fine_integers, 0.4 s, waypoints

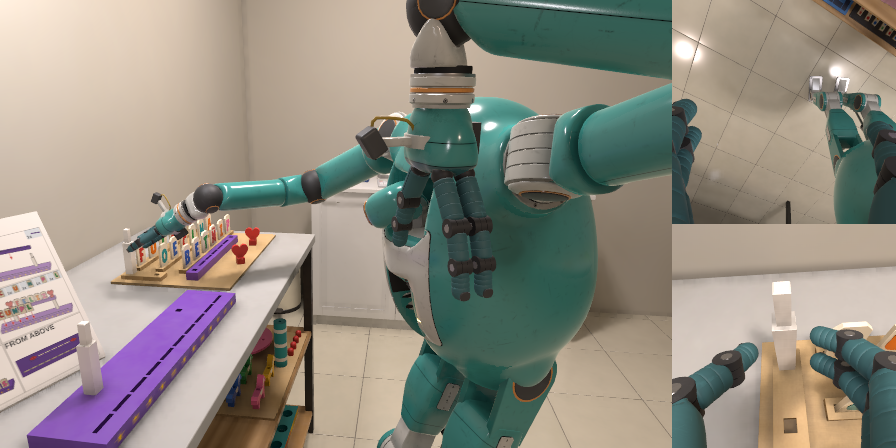R 632 -502 102, 75 -37 -54, -44 -90 0, 40, tips 0 -29 146, 12 28 147, -12 28 147. L 272 354 325, 0 0 -100, 0 -100 0, 126, tips 0 75 145, 12 -74 147, -12 -74 147. Base. Camera 505 760 488, -29 -92 -27, -95 31 0
63210,-50224,10204,25186,-5820,13712,3988,0,-2892,14561,1151,2788,14659,-1152,2823,14674,27235,35402,32521,31412,27,9,12610,0,7514,14544,1151,-7405,14655,-1152,-7405,14655,0,0,0

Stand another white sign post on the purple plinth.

65044,-51092,8903,25329,-5597,13756,3997,0,-2901,14558,1152,2796,14653,-1152,2831,14669,27234,35402,32522,31417,-2,-2,12610,0,7514,14544,1151,-7405,14655,-1151,-7405,14655,-13,-7,0
